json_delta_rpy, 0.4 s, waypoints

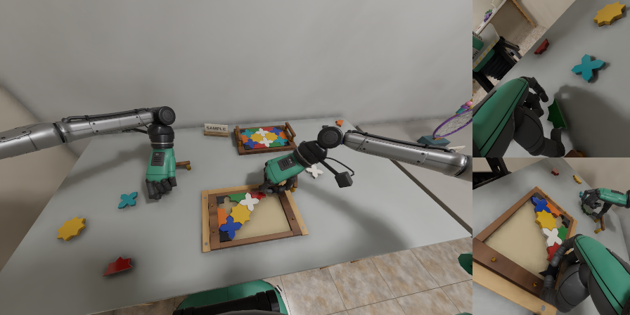R 379 -179 25, 1 0 -100, -2 100 0, 8, tips 18 30 107, 18 62 108, 6 45 63, -10 43 56, -22 41 51. L 452 160 13, 0 0 -100, 98 -18 0, 32, tips 16 -15 108, 16 -79 109, 6 -43 74, -10 -40 66, -22 -39 60. Base. Head -9 39. Camera 147 -14 455, 67 -12 -74, -16 -99 2

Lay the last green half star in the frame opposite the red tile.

{"right": {"position": {"x": 1.6, "y": -1.5, "z": -7.5}, "rotation": {"roll": 0.0, "pitch": 0.0, "yaw": -0.1}, "grip": 0.00, "thumb": {"thumb_x": 0.0, "thumb_y": 4.5, "thumb_z": -2.0}, "index": {"index_x": 0.5, "index_y": -5.5, "index_z": -2.0}, "middle": {"middle_x": 0.0, "middle_y": 0.0, "middle_z": -0.1}, "ring": {"ring_x": -0.1, "ring_y": 0.3, "ring_z": -0.2}, "little": {"little_x": 0.7, "little_y": -0.8, "little_z": 0.8}}, "left": {"position": {"x": 0.4, "y": 0.2, "z": -10.7}, "rotation": {"roll": -0.2, "pitch": -0.1, "yaw": -0.1}, "grip": 0.28, "thumb": {"thumb_x": 1.0, "thumb_y": -4.0, "thumb_z": -1.5}, "index": {"index_x": 1.0, "index_y": 4.0, "index_z": -1.0}, "middle": {"middle_x": 0.0, "middle_y": 0.0, "middle_z": -0.6}, "ring": {"ring_x": 0.0, "ring_y": -0.1, "ring_z": 0.2}, "little": {"little_x": 0.2, "little_y": 0.0, "little_z": 0.0}}, "base": {"forward": 0.4, "left": 0.3, "turn_left": 0.0}}
